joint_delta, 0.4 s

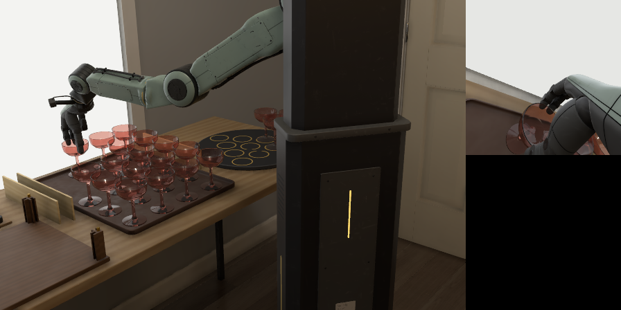R joints -51 50 45 -22 -64 37, 617 585 894, 0 0 -100, 95 31 0, 74, tips 19 6 149, 31 99 150, 8 100 150, -13 50 71. Torso joints 651. Camera -1223 453 1509, 92 -19 -35, -21 -98 -3

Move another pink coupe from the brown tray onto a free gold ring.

R499512594510400468485t501512500i499492500m500495499r500501497
